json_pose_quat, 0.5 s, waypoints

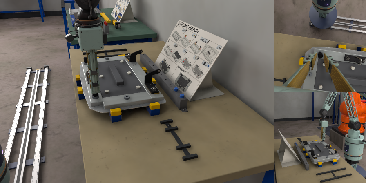R 542 30 116, 0 0 -100, 0 100 0, 33. Camera 468 -841 558, 24 84 -48, 96 -28 0
{"arm": {"position": [0.542, 0.030, 0.116], "rotation": [0.000, -0.002, 1.000, -0.001], "gripper": 0.033}}

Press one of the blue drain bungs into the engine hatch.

{"arm": {"position": [0.627, 0.010, 0.170], "rotation": [0.000, 0.004, 1.000, 0.000], "gripper": 0.031}}
